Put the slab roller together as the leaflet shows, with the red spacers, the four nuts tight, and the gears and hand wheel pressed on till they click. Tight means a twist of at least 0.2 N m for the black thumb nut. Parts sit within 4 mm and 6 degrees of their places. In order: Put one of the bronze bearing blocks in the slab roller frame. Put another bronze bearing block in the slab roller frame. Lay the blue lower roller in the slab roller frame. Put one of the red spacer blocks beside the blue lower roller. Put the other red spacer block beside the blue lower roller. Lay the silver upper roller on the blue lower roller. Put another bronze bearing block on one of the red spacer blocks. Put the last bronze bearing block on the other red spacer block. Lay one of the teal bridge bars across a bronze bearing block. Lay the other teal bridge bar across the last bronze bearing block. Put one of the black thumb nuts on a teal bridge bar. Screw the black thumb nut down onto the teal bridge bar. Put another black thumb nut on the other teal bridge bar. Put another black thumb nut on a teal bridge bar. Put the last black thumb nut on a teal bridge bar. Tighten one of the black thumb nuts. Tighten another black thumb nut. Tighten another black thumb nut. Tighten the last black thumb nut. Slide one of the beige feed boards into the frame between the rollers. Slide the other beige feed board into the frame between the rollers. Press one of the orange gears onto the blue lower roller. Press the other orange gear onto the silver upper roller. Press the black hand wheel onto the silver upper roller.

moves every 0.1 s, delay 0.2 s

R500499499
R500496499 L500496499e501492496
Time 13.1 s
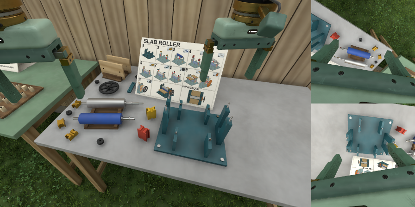C543 R545552326501600499401501490110e605509288 L448547302500600499400500491110e388504264 E494543

R500488498e499488496 L500488498e503479490
R500480498501500500500e498479494 L501479497501500500500e505469487
R501476498e497475493 L501476498e506466487
R500477499e497476494 L500477499e506469490
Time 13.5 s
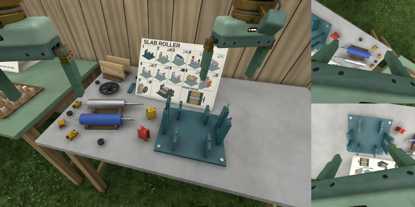C543 R545551327501600499401501490110e605509288 L448547303500600499400500491110e389503263 E494543

R500483501e497479496 L499483501e505474493
R500492502499500500500e498487499 L499492502e503482495
R500499501
hold
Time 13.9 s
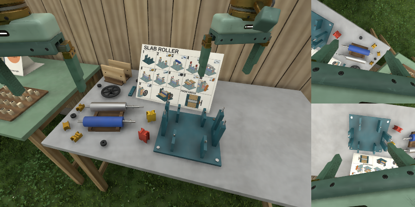C543 R545552330501600500401501490110e603508289 L448547306500600500400500491110e391499263 E494543

hold
L500498499500500500500
R501498498 L500499499500500500460
R509496494500504500500 L496507504500501500460
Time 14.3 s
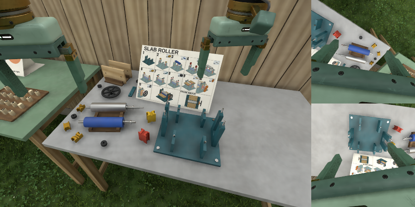C543 R545553331501600499401501490110e603508290 L448548307500600500400500491110e391497262 E494543

R520495488500510500500 L491518511500502500460
R536500479500522500500 L484532518500505500477
R549509472500534500500 L478543524500508500500
R556517468500545500500 L475551527500512500500
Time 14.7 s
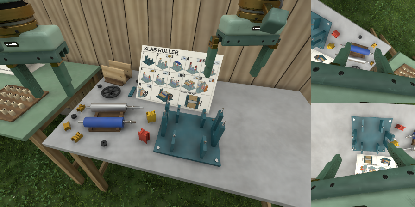C543 R550551328501600499400501500110e607508287 L445553310500600499400500493047e390500264 E494543

R557521467500551500500 L474554529501514500500
R556523467500553500500 L473555530501515500500
R556524467500552500500 L472555530501516500500
R553523468499545500500 L473556529501516500500
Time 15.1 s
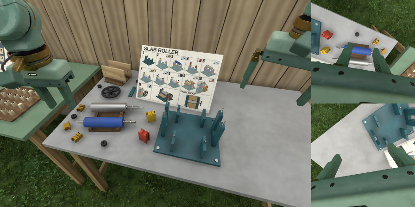C543 R576560313500600501427499568110e629522266 L433577323500600499401500513047e384519270 E494543

R548521472499537500500 L473557529502516500500
R536516478499525499500 L474557529502515501500
R524510485499513499500 L475557528501514501500
R513505493 L478553524501512500500
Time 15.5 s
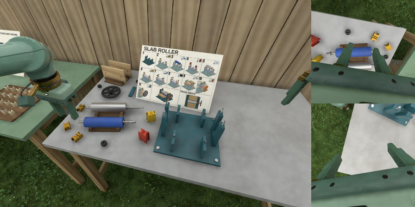C543 R594568303499600501469499595110e637535251 L423598333500600499405501532047e384531274 E494543

L482546520502509500500
L488533513502506500500
L494521507
L498510503
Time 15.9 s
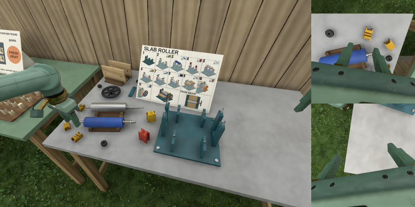C543 R599570300500600500475500597110e639540245 L415619342500600499411501546047e387545278 E494543

L500503501
hold
hold
hold
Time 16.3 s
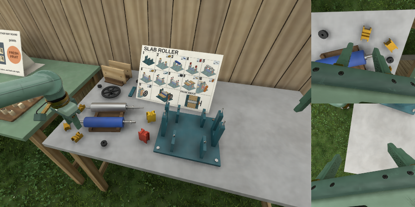C543 R599570300500600500475500597110e638540245 L414623343500600500412500548047e388549279 E494543

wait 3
L498511498
L496524497500499501500
L495533497
L496533498
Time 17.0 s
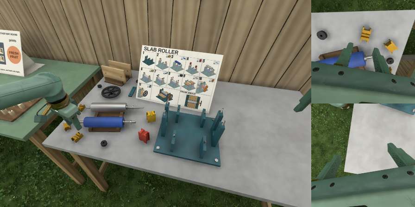C543 R599570300500600500475500597110e638540245 L413627343500600500412500547047e389551279 E494543

L498529498
L499522499e505509502
L500512499
L500504500
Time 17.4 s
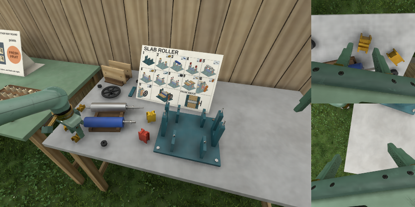C543 R599570300500600500475500597110e638540245 L412639342499600500412500547047e390556279 E494543

hold
hold
L500499499500500500471
hold
hold
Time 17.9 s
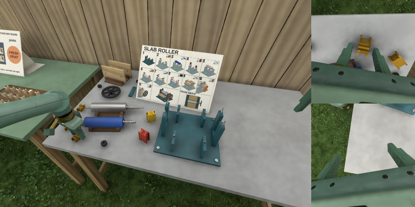C543 R599570300500600500475500597110e638540245 L412641342499600500412500547047e391557279 E494543

hold
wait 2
L500497500
L500487500
L501474500
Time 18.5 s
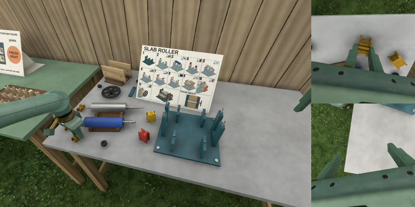C543 R599570300500600500475500597110e638540245 L412641342499600500412500547025e391557279 E494543

L507460500
L515452501500502500500
L521454501499516500500
L523463501499531500500
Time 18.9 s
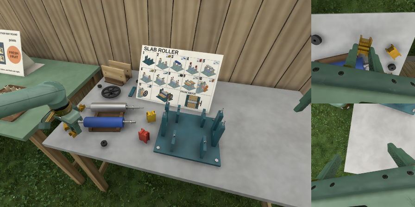C543 R599570300500600500475500597110e639540245 L415626343499600500412499548025e389550279 E494543

L522472502499542500500
L520477502500547500500e507493507
L519481501500549500500e506495505
L518483501500550500500e507497506
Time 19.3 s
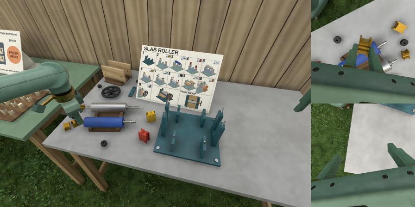C543 R599570300500600500475500597110e638540245 L424613343500600500450500586025e391546281 E494543

L518484501500549500500
L518485501500549501500
L519485501501549501500
L520484501500549500500
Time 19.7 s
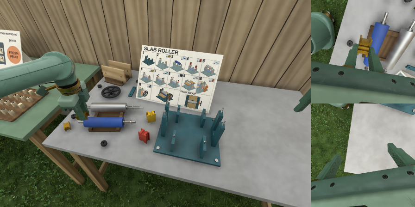C543 R599570300500600500475500597110e638540245 L431608344500600500510500600025e393545283 E494543

L523483502500549500500
L526481502500547500500
L532477502500532500500
L535474502500516500500
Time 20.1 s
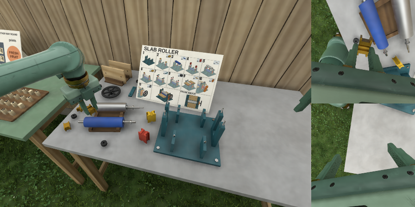C543 R599570300500600500475500597110e638540245 L441600345500600500578500563025e399545287 E494543

L528478502
L518485502
L508492501
hold
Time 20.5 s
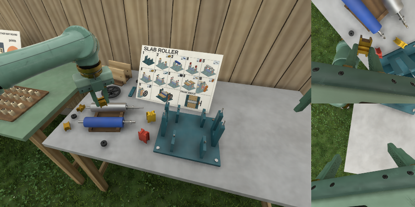C543 R598570300500600500475500597110e638540245 L451592346499600500586501551025e405542291 E494543

hold
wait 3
B500500494
B499499484
L501499499 B499499471
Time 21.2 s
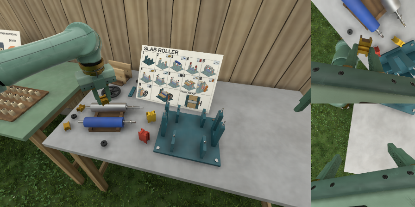C543 R599570300500600500475500597110e639540245 L453591346500600500586500551025e407541292 E494543

B498498460
B498498449
B497498440
B497497432
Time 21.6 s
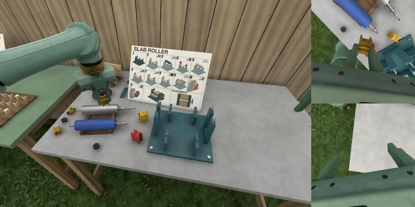C543 R599570300500600500475500597110e639540245 L453591346500600500586500551025e407541291 E494543

B497497426
B497497421
B496497418
B496496418
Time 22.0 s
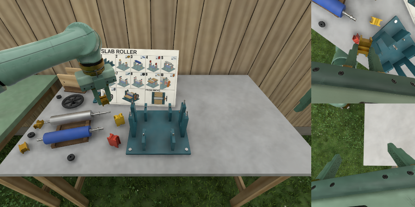C543 R598570300500600500475500597110e639540241 L453591346500600500586500551025e409541294 E494543

B497497420
B497497423
B497497428
B497497436
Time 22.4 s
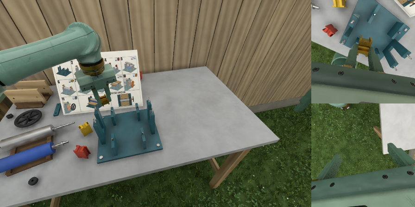C543 R598570300500600500475500597110e639540241 L453591346500600500586500551025e409540294 E494543

B498498445
B498498454
B498499465
B499499478
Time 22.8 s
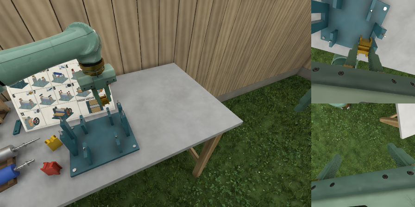C543 R598570300500600500475500597110e639540243 L453591346500600500586500551025e408540293 E494543

B500499490
hold
hold
hold
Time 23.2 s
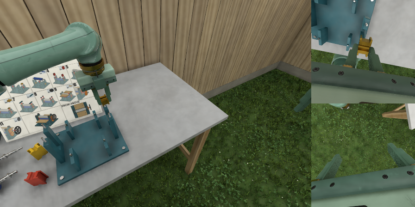C543 R598570300500600500475500597110e638540245 L453591346500600500586500551025e406541292 E494543

hold
hold
hold
L499507500
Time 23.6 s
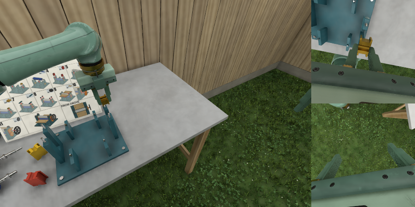C543 R599570300500600500475500597110e638540245 L453591346500600500586500551025e407541291 E494543

L498515500500501501500
L497521501500502501500
L498520501501502501500
L499518500
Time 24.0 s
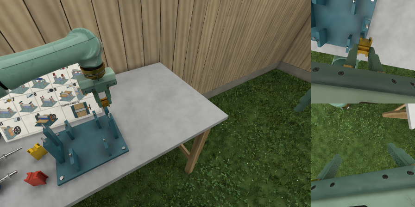C543 R599570300500600500475500597110e638540245 L453595346499600500586501551025e407542292 E494543

L499514499
L499508500
hold
hold
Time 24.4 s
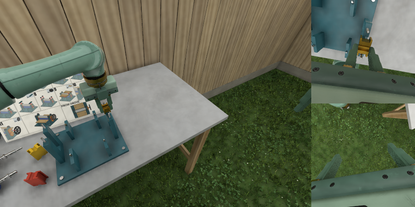C543 R599570300500600500475500597110e638540245 L452603347499600500587501549025e407547291 E494543

L500499499
hold
L500501499
L501503499
L501505499
L500505500
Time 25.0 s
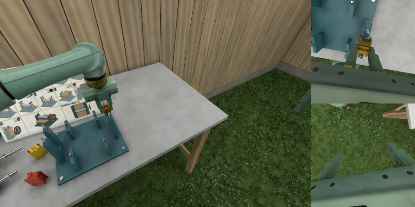C543 R599570300500600500475500597110e638540245 L452603347499600500587501549025e406548291 E494543

L500504500
L500504500
L500504499
L500504499
